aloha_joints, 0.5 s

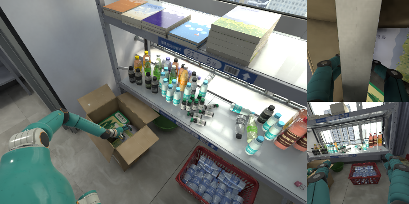R joints -12 15 56 138 120 -51 32, 331 -387 768, 91 41 -7, 40 -91 -8, 126, tips 0 -75 146, 12 74 147, -12 74 147. L joints 41 64 -51 82 -21 -32 108, 526 454 355, 71 16 -68, -67 -13 -73, 34, tips 0 29 146, 12 -22 147, -12 -22 147. Torso joints 228. Base. Camera 355 -261 1477, 33 58 -74, 86 -51 -2
[0.713, 1.121, -0.884, 1.435, -0.361, -0.563, 1.879, 0.27, 0.000, 0.029, 0.146, 0.012, -0.022, 0.147, -0.012, -0.022, 0.147, -0.210, 0.263, 0.976, 2.409, 2.098, -0.896, 0.552, 1.00, 0.000, -0.075, 0.146, 0.012, 0.074, 0.147, -0.012, 0.074, 0.147, 0.228, 0.000, 0.000, 0.000]

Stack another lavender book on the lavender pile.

[0.713, 1.122, -0.882, 1.435, -0.363, -0.564, 1.879, 0.11, 0.000, 0.029, 0.146, 0.012, -0.013, 0.147, -0.012, -0.013, 0.147, -0.210, 0.263, 0.977, 2.408, 2.099, -0.896, 0.552, 1.00, 0.000, -0.075, 0.146, 0.012, 0.074, 0.147, -0.012, 0.074, 0.147, 0.228, 0.000, 0.000, 0.000]
